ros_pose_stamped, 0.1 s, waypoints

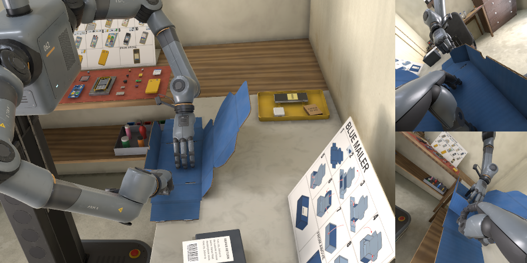R 390 -183 835, 7 17 -98, 13 98 18, 0, tips 35 77 94, 29 109 121, 6 40 65, -13 37 59. L 423 50 817, -1 -3 -100, -7 100 -3, 96, tips 18 8 122, 29 -106 123, 6 -107 125, -18 -107 121. Base. Camera 660 -1117 1686, -13 82 -55, 99 9 -10
right_pose: {position: {x: 0.3895, y: -0.1829, z: 0.8347}, orientation: {x: 0.066, y: 0.994, z: 0.088, w: 0.027}}
right_gripper: {position: 0.0000}
right_thumb: {thumb_x: 0.0353, thumb_y: 0.0774, thumb_z: 0.0944}
right_index: {index_x: 0.0295, index_y: 0.1093, index_z: 0.1208}
right_middle: {middle_x: 0.0056, middle_y: 0.0403, middle_z: 0.0651}
right_ring: {ring_x: -0.0130, ring_y: 0.0373, ring_z: 0.0594}
left_pose: {position: {x: 0.4230, y: 0.0496, z: 0.8171}, orientation: {x: 0.034, y: -0.999, z: 0.013, w: 0.005}}
left_gripper: {position: 0.0960}
left_thumb: {thumb_x: 0.0176, thumb_y: 0.0083, thumb_z: 0.1216}
left_index: {index_x: 0.0291, index_y: -0.1060, index_z: 0.1235}
left_middle: {middle_x: 0.0056, middle_y: -0.1068, middle_z: 0.1246}
left_ring: {ring_x: -0.0180, ring_y: -0.1075, ring_z: 0.1208}
base: {forward: 0.0000, left: 0.0000, turn_left: 0.000}

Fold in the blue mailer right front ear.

right_pose: {position: {x: 0.3974, y: -0.1709, z: 0.8355}, orientation: {x: 0.050, y: 0.996, z: 0.079, w: -0.013}}
right_thumb: {thumb_x: 0.0353, thumb_y: 0.0773, thumb_z: 0.0944}
right_index: {index_x: 0.0292, index_y: 0.1100, index_z: 0.1205}
right_middle: {middle_x: 0.0056, middle_y: 0.0399, middle_z: 0.0657}
right_ring: {ring_x: -0.0128, ring_y: 0.0373, ring_z: 0.0593}
left_pose: {position: {x: 0.4205, y: 0.0523, z: 0.8107}, orientation: {x: 0.032, y: -0.999, z: 0.002, w: 0.012}}
left_gripper: {position: 0.0944}
left_thumb: {thumb_x: 0.0182, thumb_y: 0.0080, thumb_z: 0.1226}
left_index: {index_x: 0.0292, index_y: -0.1058, index_z: 0.1236}
left_middle: {middle_x: 0.0056, middle_y: -0.1016, middle_z: 0.1262}
left_ring: {ring_x: -0.0181, ring_y: -0.1073, ring_z: 0.1209}
